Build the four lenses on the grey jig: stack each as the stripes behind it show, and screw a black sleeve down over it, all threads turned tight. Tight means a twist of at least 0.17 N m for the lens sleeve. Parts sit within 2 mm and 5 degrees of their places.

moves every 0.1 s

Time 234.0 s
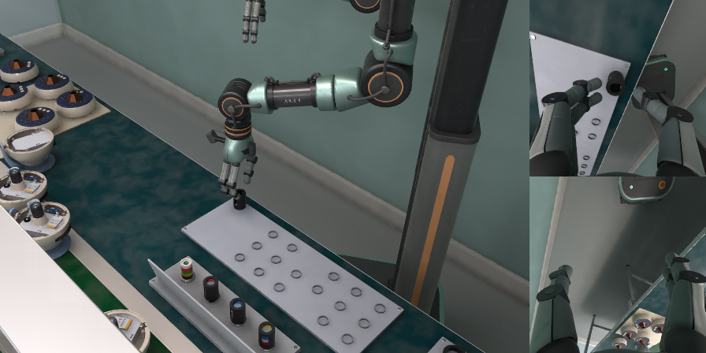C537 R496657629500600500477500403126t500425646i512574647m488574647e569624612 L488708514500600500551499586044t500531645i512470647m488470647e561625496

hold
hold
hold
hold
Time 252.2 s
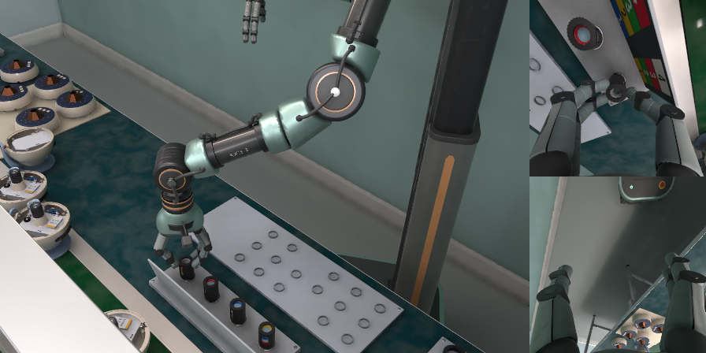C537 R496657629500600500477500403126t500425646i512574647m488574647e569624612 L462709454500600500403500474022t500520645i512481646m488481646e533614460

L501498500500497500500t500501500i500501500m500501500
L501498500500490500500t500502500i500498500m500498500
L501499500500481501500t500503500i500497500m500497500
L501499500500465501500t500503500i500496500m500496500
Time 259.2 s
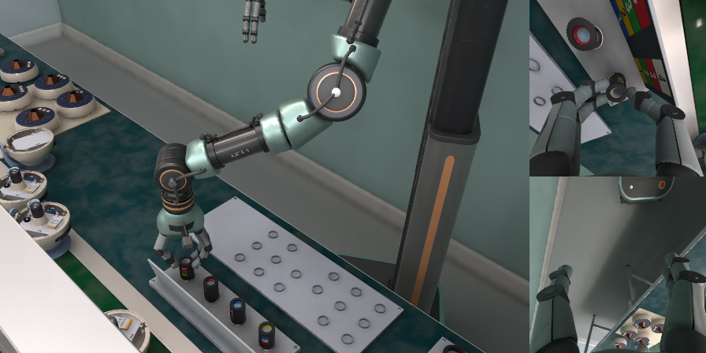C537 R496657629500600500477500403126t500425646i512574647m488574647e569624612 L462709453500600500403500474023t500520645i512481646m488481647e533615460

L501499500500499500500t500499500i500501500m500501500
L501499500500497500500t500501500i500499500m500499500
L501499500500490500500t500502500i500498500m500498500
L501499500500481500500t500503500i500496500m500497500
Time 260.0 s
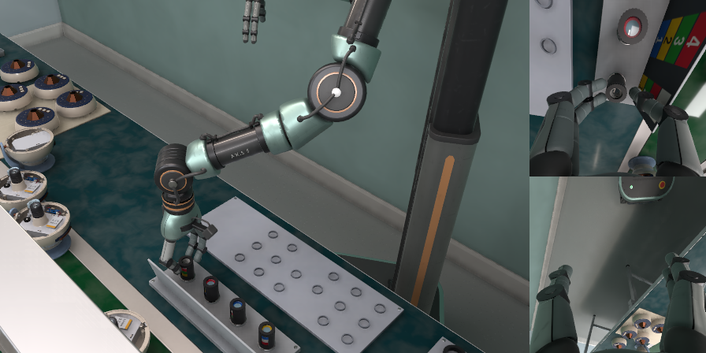C537 R495657629500600500477500403126t500425646i512574647m488574647e569624612 L462709453500600500452500412032t500525645i512476646m488476647e533614460

L502499501500439500500i500499500
L503499501500440500500t500501500
L502499501500440500500
L502499501500440500500
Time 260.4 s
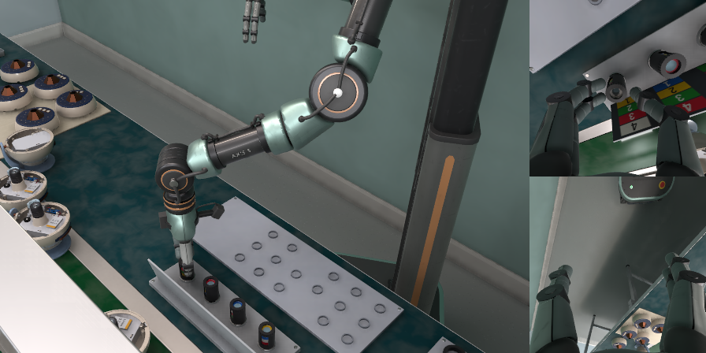C537 R496657629500600500477500403126t500425646i512574647m488574647e569624612 L463709453500600500534500406033t500526645i512475646m488476647e534615460

L502499502500439500500
L502499502500439500500
L501498501500439500500
L501499501500439500500
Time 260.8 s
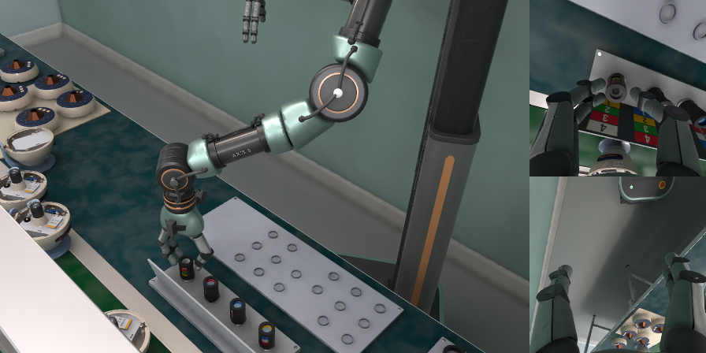C537 R496657629500600500477500403126t500425646i512574647m488574647e569624612 L463709454500600500589500454033t500526645i512475646m488476647e534615460

L501499502500439500500
L501499502500439500500
L500498501500439500500
L500498501500439500500
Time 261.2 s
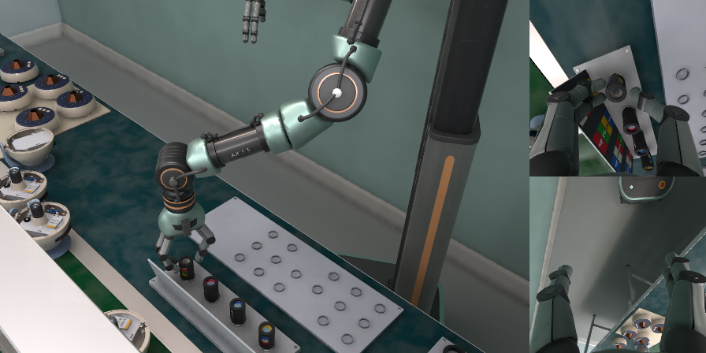C537 R496657629500600500477500403126t500425646i512574647m488574647e569624612 L463709454501600500588500548033t500526645i512475646m488476647e534615460

L500499501500439500500
L500499501500439500500
L500499501500439501500
L500499501500440501500
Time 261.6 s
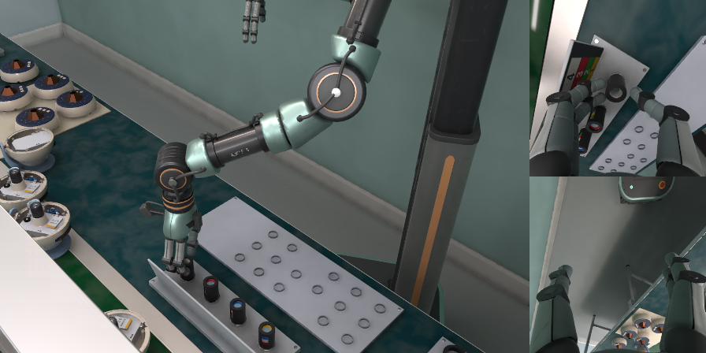C537 R495657629500600500477500403126t500425646i512574647m488574647e569624612 L462709454500600500520500598033t500526645i512475646m488476647e533615461

L500499500500439500500
L500498500500440500500
L500498499500439500500
L501499499500443500500
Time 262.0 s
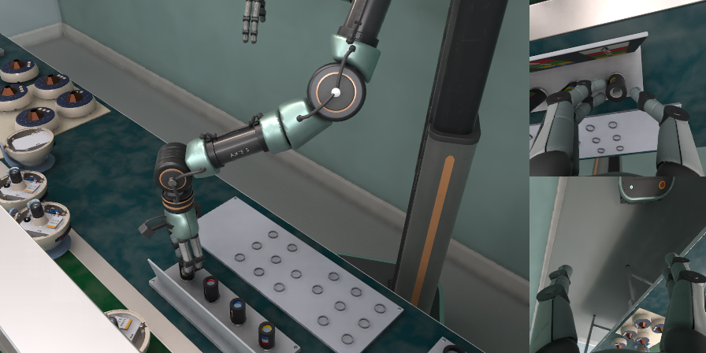C537 R495657629500600500477500403126t500425646i512574647m488574647e569624612 L462709454500600500439499579033t500526645i512475646m488476647e533615460

L501499500500465500500
L501499500500486500500
hold
hold
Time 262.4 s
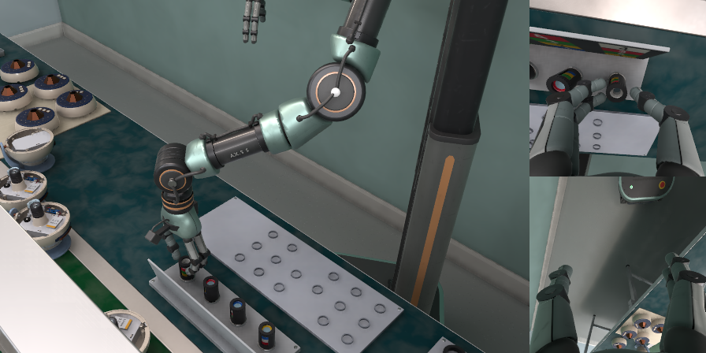C537 R496657629500600500477500403126t500425646i512574647m488574647e569624612 L462709454500600501424499565033t500526645i512475646m488476647e533615460

L501498501500502500500t500496500i500504500m500505499
L501498501500504500500t500490500i500510500m500506499
L501499501500513500500t500490500m500506500
L501499500499524500500t500495500i500505500m500505500
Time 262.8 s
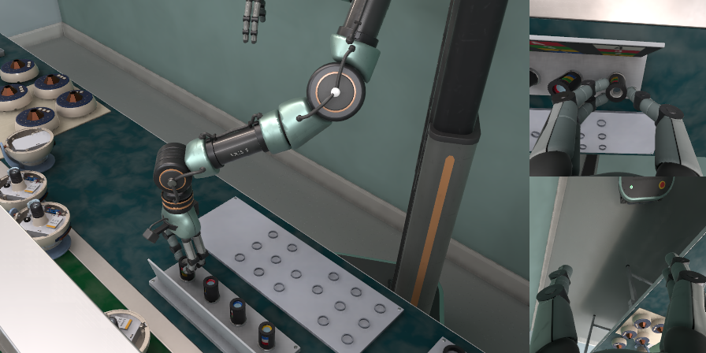C537 R496657629500600500477500403126t500425646i512574647m488574647e569624612 L462709454500600501433500574023t500520646i512480647m488479647e533615460

L501499501500538500500t500495498i500504498m500504499
L502499501500549500500t500485493i500512495m500512495
L502499501500555500500t500476488i500519492m500518492
L502499501500556500500t500474487i500521492m500520492
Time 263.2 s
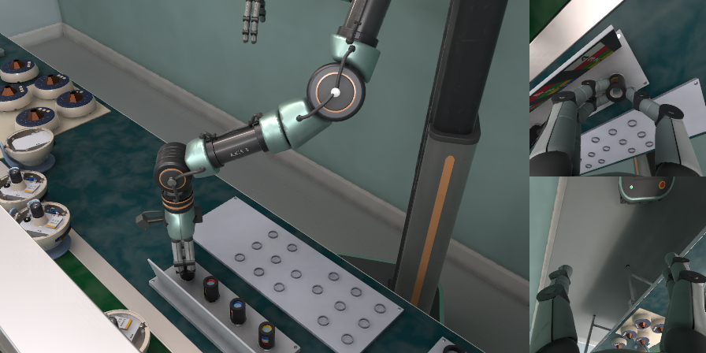C537 R495657629500600500477500403126t500425646i512574647m488574647e569624612 L462709454501600500495500600020t500519645i512481646m488481646e533615461

L502499501500557500500t500473487i500522491m500520492
L502499501500556501500t500479491i500517494m500516495
L502498500500556500500t500482492i500515495m500514495
L502498500500555500500
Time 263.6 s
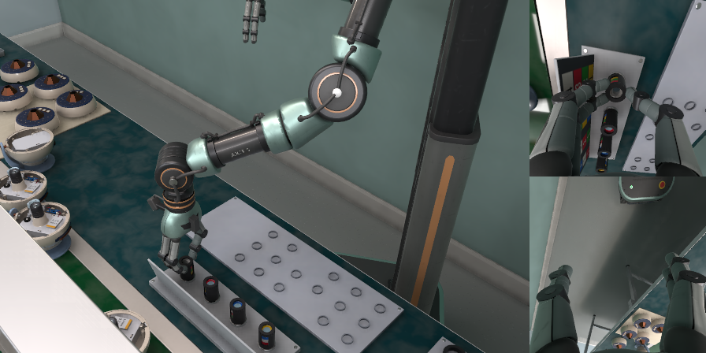C537 R496657629500600500477500403126t500425646i512574647m488574647e569624612 L463709454500600500568500573020t500519645i512481646m488481646e534615461

L502499500500555500500
L502499500501557500500
L502499500500556500500
L501499500500556500500
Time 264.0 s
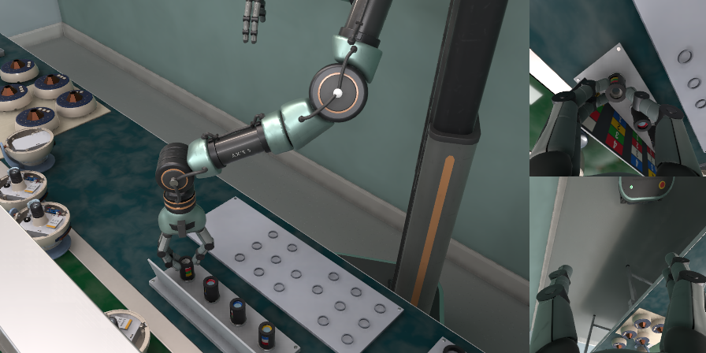C537 R496657629500600500477500403126t500425646i512574647m488574647e569624612 L463709454500600500600500502020t500518645i512481646m488481646e534615460

L501499500500557500500
L501498500500555500500
L501499500500556500500
L501499500500554500500
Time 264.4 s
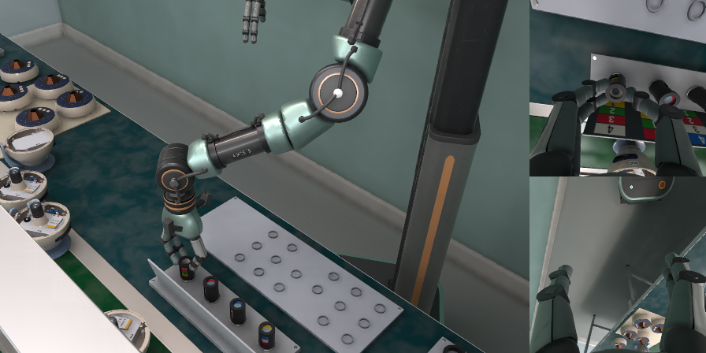C537 R495657629500600500477500403126t500425646i512574647m488574647e569624612 L463709453500600500571500430020t500519645i512481646m488481646e534615460

L501498500500544500500
L501499500500531500500t500480491i500516494m500516494
L501499500500524500500
L501498500499523500500
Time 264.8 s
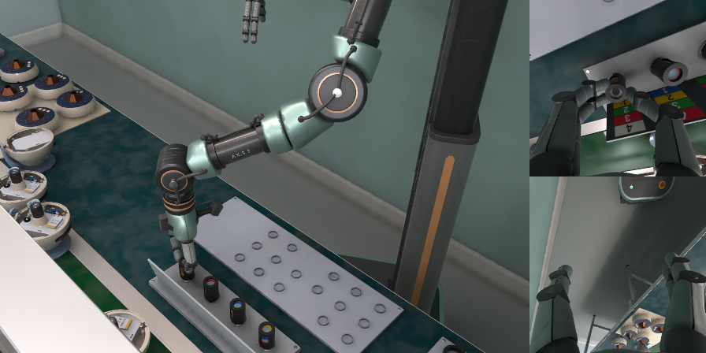C537 R495657629500600500477500403126t500425646i512574647m488574647e569624612 L463709453500600500534500406020t500519645i512481646m488481646e534615460

L501498500499522500500
L501499501500522500500t500479491i500518493m500517494
L501499501500522500500t500476489i500520492m500519493
L501498501500523500500t500474487i500521491m500521491
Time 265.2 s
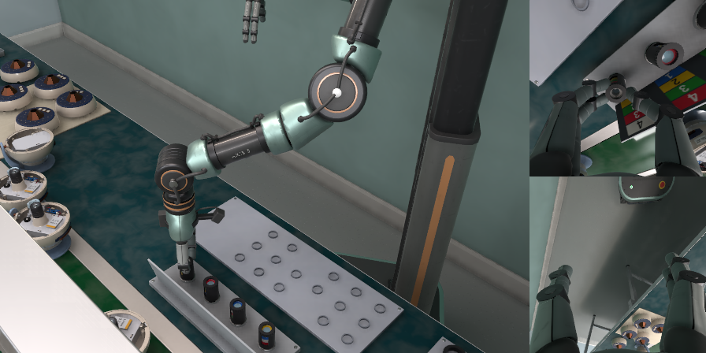C537 R495657629500600500477500403126t500425646i512574647m488574647e569624612 L463709453500600500503500400020t500519645i512482646m488481646e534615460

L501498501500523500500
L501499501500522500500
L501499501500517500500
L501498501500511500500
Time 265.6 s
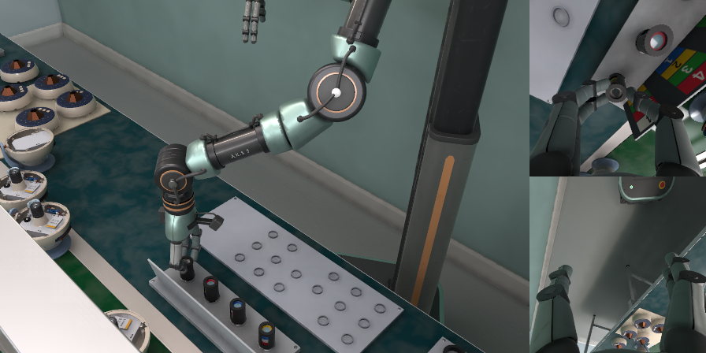C537 R495657629500600500477500403126t500425646i512574647m488574647e569624612 L462709453500600500477500403020t500519645i512482646m488481646e533615460

L501498501500508500500
L502499501500508500500
L502499501500508500500
L502498500499509500500
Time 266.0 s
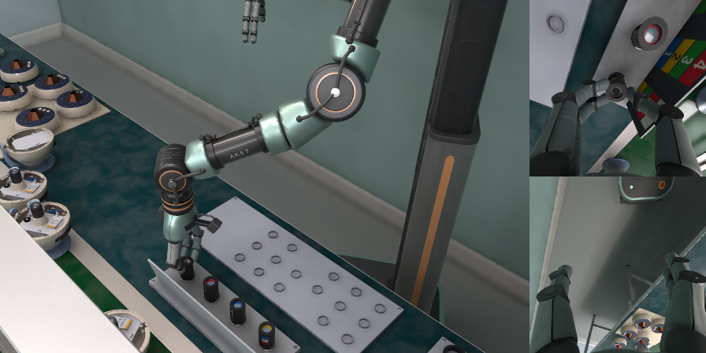C537 R495657629500600500477500403126t500425646i512574647m488574647e569624612 L462709453500600500466500406019t500519645i512481646m488482646e533614460

L502498500499514500500
L502499500500518500500
L502498500500516500500
L502498500500511500500
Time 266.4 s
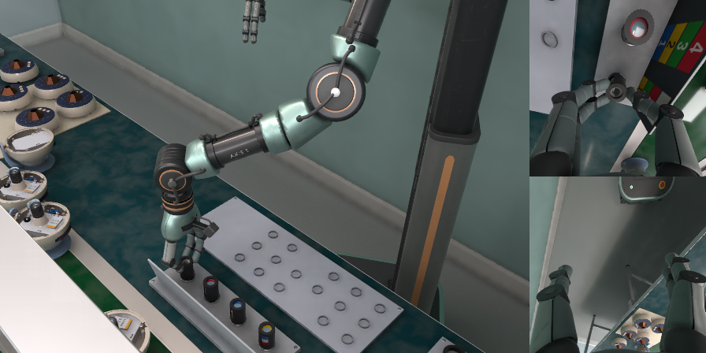C537 R495657629500600500477500403126t500425646i512574647m488574647e569624612 L462709453500600500448500415019t500518645i512482646m488482646e533615460

L501499500500496500500
L501499500500492500500m500519493
hold
hold
hold
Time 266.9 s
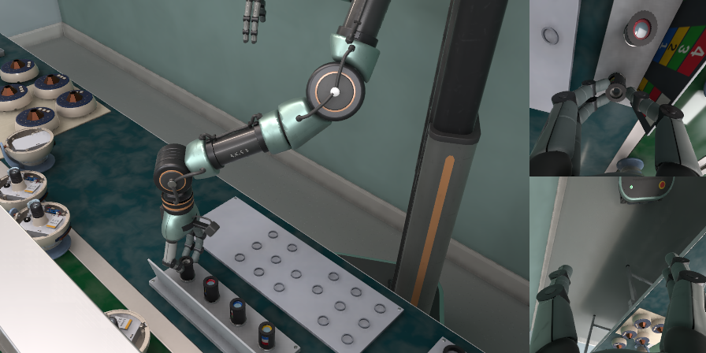C537 R496657629500600500477500403126t500425646i512574647m488574647e569624612 L462709453500600500453500412019t500518645i512482646m488482646e533614460

L502498500t500486495i500511497m500510497
Lt500501500i500501500m500501500
L501498500t500502500i500499500m500499500
Lt500503500i500498500m500497500
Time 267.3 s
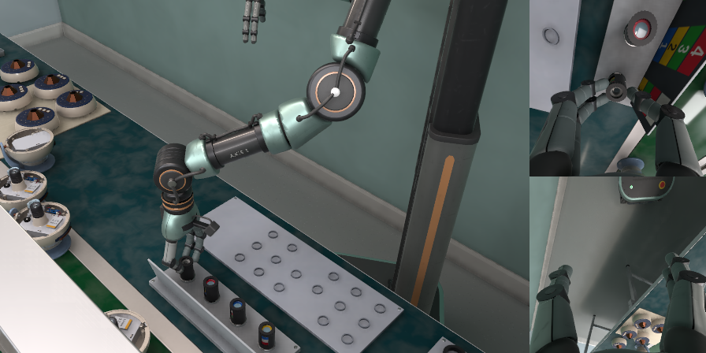C537 R495657629500600500477500403126t500425646i512574647m488574647e569624612 L462709453500600500453500412024t500521645i512480647m488480646e533614460

L501498500t500503500i500497500m500496500
L501497500t500508500i500492500m500492500
L501493500t500512500i500488500m500487500
L501487501i500490500m500490500
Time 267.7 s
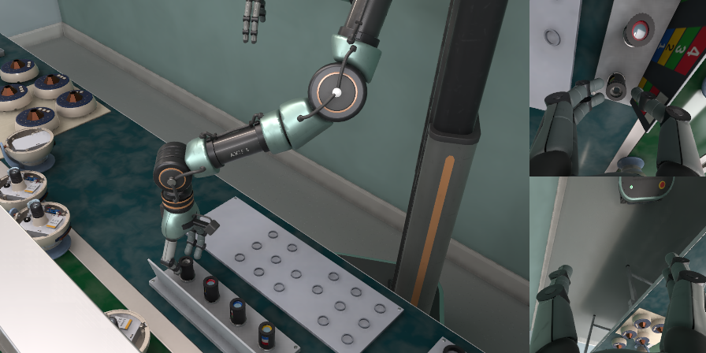C537 R496657629500600500477500403126t500425646i512574647m488574647e569624612 L462707453500600500453500412042t500530645i512471647m488471647e534614460

L502477502
L505468504
L513463513
L521465520
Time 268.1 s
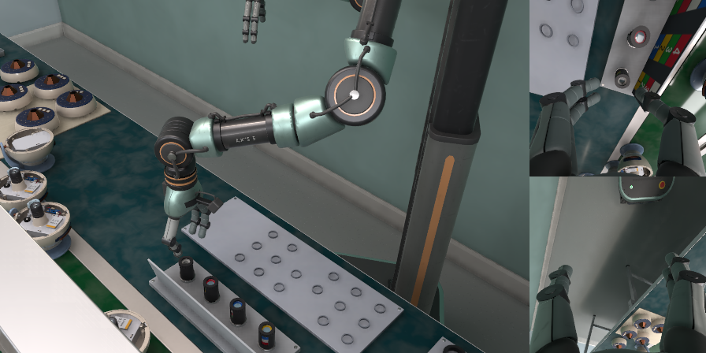C537 R495657629500600500477500403126t500425646i512574647m488574647e569624612 L465695457500600500453500412049t500534645i512467647m488467646e540613454

L522474521
L518482517
L510491510
hold
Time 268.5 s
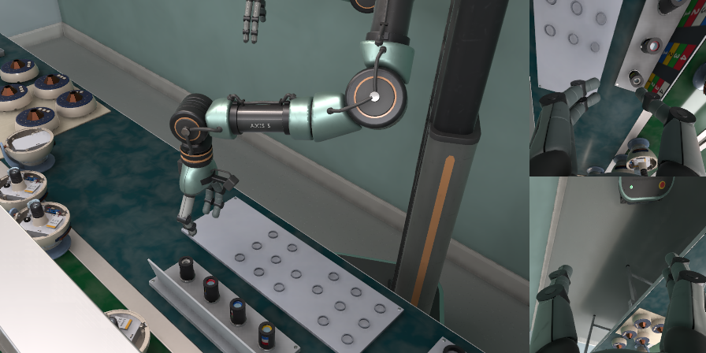C537 R496657629500600500477500403126t500425646i512574647m488574647e569624612 L471688462500600500453500412049t500534645i512467647m488467646e548612450

hold
hold
hold
hold
hold
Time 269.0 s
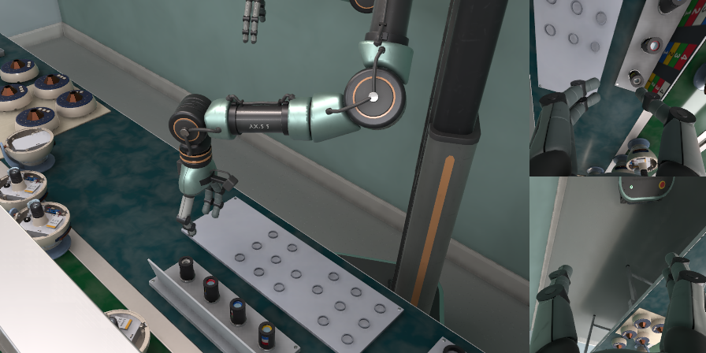C537 R495657629500600500477500403126t500425646i512574647m488574647e569624612 L471689462500600500453500412049t500534645i512467647m488467646e548612450

hold
hold
hold
hold
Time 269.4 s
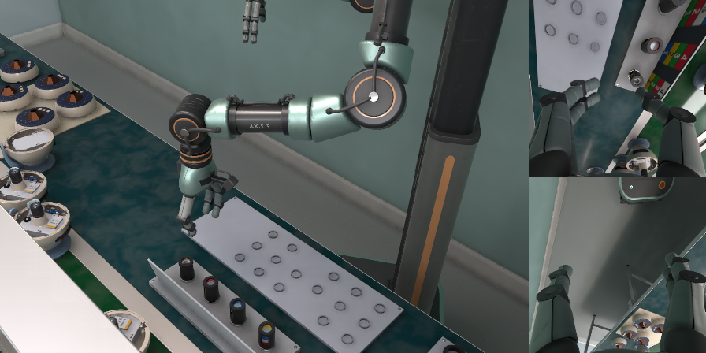C537 R495657629500600500477500403126t500425646i512574647m488574647e569624612 L471689462500600500453500412049t500534645i512467647m488467646e548612450

hold
hold
hold
hold
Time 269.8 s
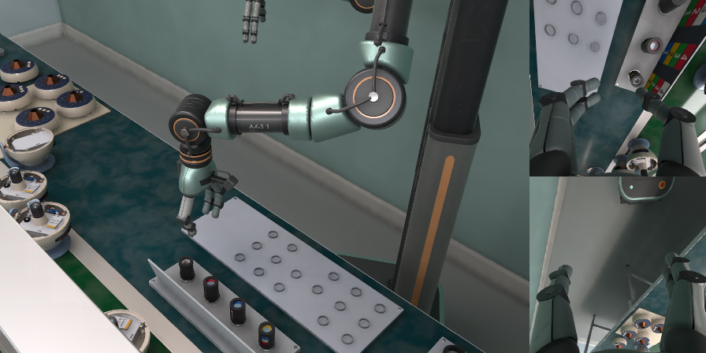C537 R496657629500600500477500403126t500425646i512574647m488574647e569624612 L471689462500600500453500412049t500534645i512467647m488467646e548612450

done
